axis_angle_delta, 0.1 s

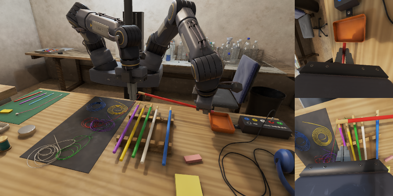R 518 171 94, -1 5 -100, 20 98 5, 1. L 493 457 59, -48 21 -85, 83 -21 -52, 9. Camera 1067 322 368, -89 -15 -44, -18 98 2

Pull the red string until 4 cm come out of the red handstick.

right position: -0.8 0.1 0.0; rotation: 0.18 0.21 -0.96 9.1; gripper: 0.4
left position: 4.2 -0.2 -1.0; rotation: -0.27 -0.30 -0.91 9.9; gripper: 0.6
